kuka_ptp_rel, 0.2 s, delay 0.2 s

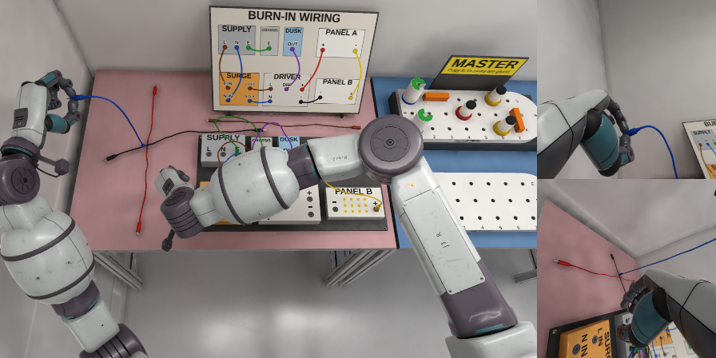R joints 106 0 -113 92 47 -75 65, 679 214 158, 26 -42 -87, 85 52 0, 33, tips 21 31 153, 34 84 155, 9 85 155. L joints 49 29 11 94 57 -61 2, 835 411 427, 58 -48 -66, -77 -9 -63, 0, tips 25 -45 133, 29 -69 135, 9 -56 78. Torso joints 552. Base. Camera 216 198 1201, 38 -18 -91, -28 -96 7

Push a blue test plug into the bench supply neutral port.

R: PTP_REL {A1 -0.10, A2 -0.06, A3 -0.04, A4 -0.06, A5 0.00, A6 0.02, A7 0.02}
R: GRIP(32.9)
L: PTP_REL {A1 0.79, A2 -1.38, A3 -0.80, A4 -0.38, A5 -0.01, A6 -0.31, A7 -0.31}
